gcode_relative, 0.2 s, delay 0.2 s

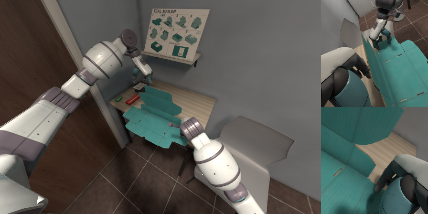R 634 2 802, 2 9 -100, 99 -13 1, 30, tips 20 24 152, 22 94 154, 9 55 90. L 742 317 1050, 2 20 -98, 7 98 20, 68, tips 22 2 153, 21 -118 154, 8 -55 93. Base. Head 18 44. Camera 200 25 1424, 69 22 -69, 30 -95 0

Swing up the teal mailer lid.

T1 G91 G1 X0.0 Y0.0 Z0.0 A0.0 B0.0 C0.0 S33.5
T2 G91 G1 X-26.9 Y0.5 Z-2.7 A-0.4 B0.2 C0.8 S64.8
T2 M100 (thumb) 0.0 -2.9 0.0
T2 M100 (index) 0.3 4.3 -0.2
